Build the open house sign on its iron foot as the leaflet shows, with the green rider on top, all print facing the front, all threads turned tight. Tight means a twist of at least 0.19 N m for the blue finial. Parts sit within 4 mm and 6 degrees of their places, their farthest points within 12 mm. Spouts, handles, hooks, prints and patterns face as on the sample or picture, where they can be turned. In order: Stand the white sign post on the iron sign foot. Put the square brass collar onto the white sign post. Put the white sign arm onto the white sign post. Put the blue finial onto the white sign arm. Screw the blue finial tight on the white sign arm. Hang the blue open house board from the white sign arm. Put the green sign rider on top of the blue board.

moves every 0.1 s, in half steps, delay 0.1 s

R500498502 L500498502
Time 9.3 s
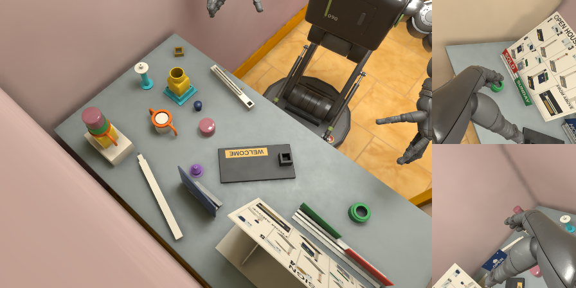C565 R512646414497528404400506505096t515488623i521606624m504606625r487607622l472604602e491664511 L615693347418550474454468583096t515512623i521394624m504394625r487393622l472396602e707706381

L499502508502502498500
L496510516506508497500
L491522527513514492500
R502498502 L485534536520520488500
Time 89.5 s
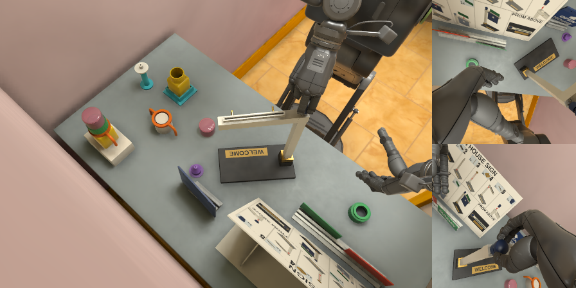C565 R554661355503600497456499410021t515527624i523562625m507565625r490542556l478542551e499609426 L586665324476545586510413548096t515512623i521394624m504394625r487393622l472396602e660660327

R500514504502500498500
hold
hold
Rt502516496i500493498m499495498
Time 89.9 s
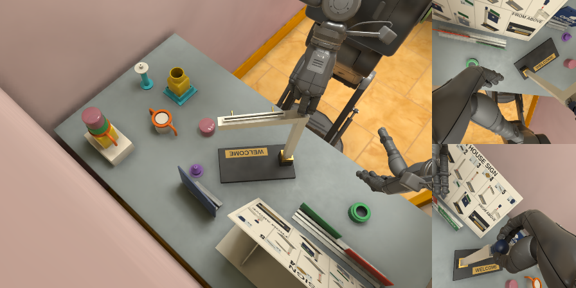C565 R554661355504600497455499410021t515527624i523562625m507564624r490542556l478542551e499610426 L586665324476545586510413548096t515512623i521394624m504394625r487393622l472396602e660660327

R500510504
R500502504
R500496504
R498492504
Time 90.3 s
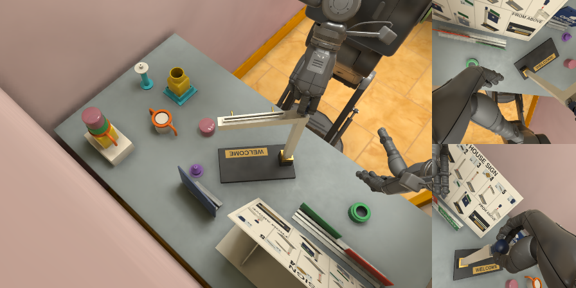C565 R554661355504600497455499410021t516527624i525562625m506564624r490542556l478542551e499610426 L586665324476545586510413548096t515512623i521394624m504394625r487393622l472396602e660660327

R500490504
R500490504
hold
hold
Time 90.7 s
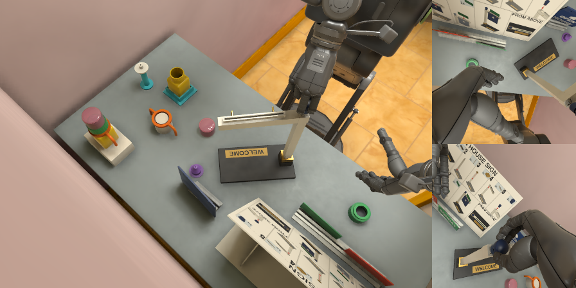C565 R554660355504600498455500410021t516527624i525562625m506565624r490542556l478542551e499609426 L586665324476545586510413548096t515512623i521394624m504394625r487393622l472396602e660660327

hold
R496498501500498496500
R494500499499498494500
R494500501499498494500
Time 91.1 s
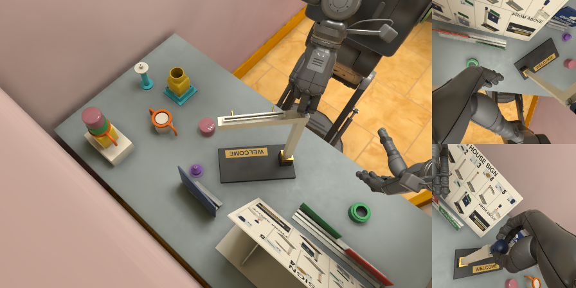C565 R554660355506600498456501410021t516527624i525562625m506565624r490542556l478542551e498610427 L586665324476545586510413548096t515512623i521394624m504394625r487393622l472396602e660660327

hold
hold
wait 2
R500498502
hold
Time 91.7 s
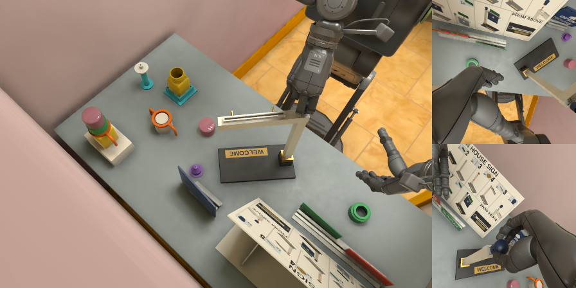C565 R553660354507600498457501410021t516527624i525562625m506565624r490542556l478542551e497610427 L586665324476545586510413548096t515512623i521394624m504394625r487393622l472396602e660660327

R500498502
R502500502498502498500
R501502504
R500504504
R500506504
